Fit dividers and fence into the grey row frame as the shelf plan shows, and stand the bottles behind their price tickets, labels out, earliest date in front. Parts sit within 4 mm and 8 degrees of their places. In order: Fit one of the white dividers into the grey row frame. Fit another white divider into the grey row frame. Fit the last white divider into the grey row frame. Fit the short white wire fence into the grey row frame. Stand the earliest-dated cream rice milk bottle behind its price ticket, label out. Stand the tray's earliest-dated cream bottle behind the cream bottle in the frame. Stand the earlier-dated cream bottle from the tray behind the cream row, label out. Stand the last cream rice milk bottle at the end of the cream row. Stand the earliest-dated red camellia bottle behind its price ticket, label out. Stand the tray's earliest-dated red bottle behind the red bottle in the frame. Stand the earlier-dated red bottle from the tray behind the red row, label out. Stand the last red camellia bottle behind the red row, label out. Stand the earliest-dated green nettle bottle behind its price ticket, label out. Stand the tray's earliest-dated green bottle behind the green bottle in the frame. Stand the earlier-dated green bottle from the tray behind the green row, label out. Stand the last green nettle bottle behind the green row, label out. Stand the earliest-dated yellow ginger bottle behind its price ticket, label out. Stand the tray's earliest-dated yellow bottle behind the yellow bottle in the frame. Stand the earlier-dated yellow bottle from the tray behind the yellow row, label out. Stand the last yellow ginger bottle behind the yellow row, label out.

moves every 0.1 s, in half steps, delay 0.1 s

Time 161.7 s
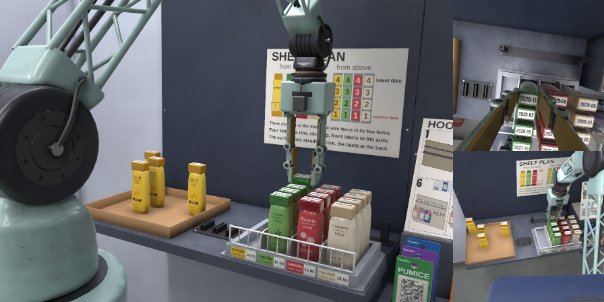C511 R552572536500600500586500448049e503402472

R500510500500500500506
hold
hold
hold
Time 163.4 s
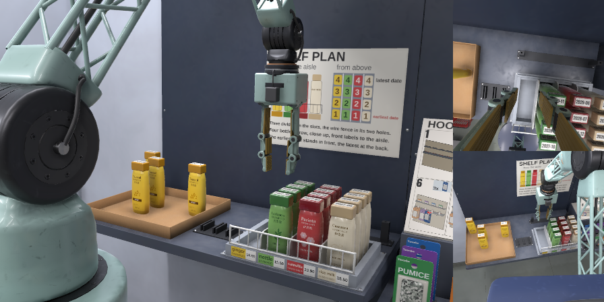C511 R532564550501600500585499447062e487398477

R413502561
R413502561503502503500
R412500560503502503500
R412500560503504503500
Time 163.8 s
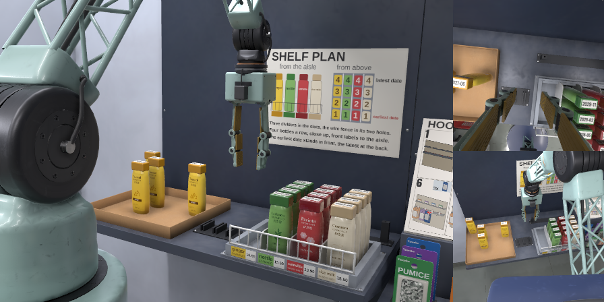C511 R511564565501600499583499445062e477401485

R413500561
R412500560501502502500
R412500560501502502500
R419502556
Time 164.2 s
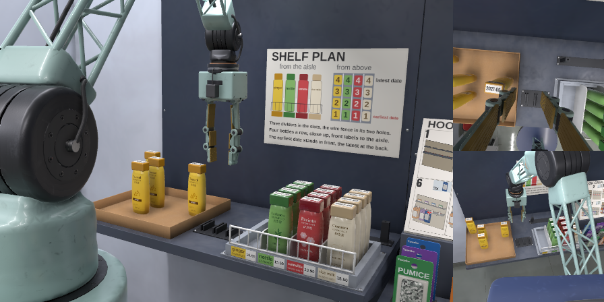C511 R491564578501600499582498443062e467404492

R431502549
R451500535
R470500520
R488500507
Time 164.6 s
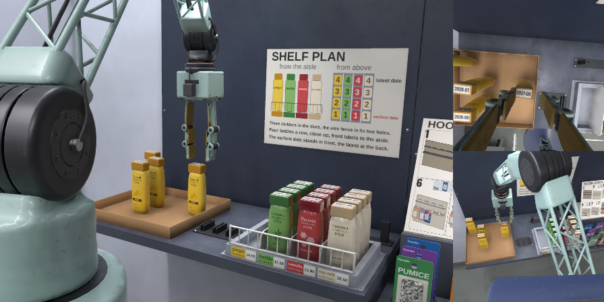C511 R480564586501600499582498443062e460406497

hold
hold
hold
R500516500
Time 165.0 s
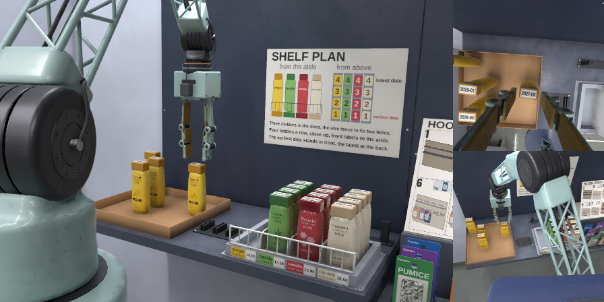C511 R480564586500600499582499443062e461406496

R501532502
R501542502
R502536499501502502497
R500524497
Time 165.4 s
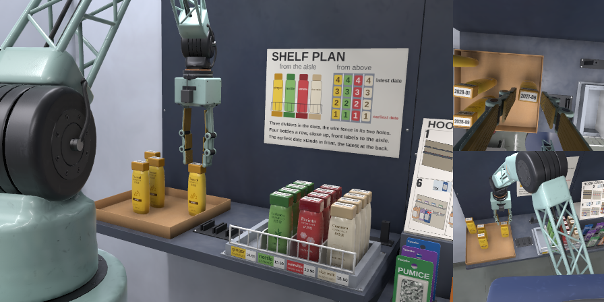C511 R480571587500600499582500443062e462410500

R500512500502500499500
hold
R500500500
hold
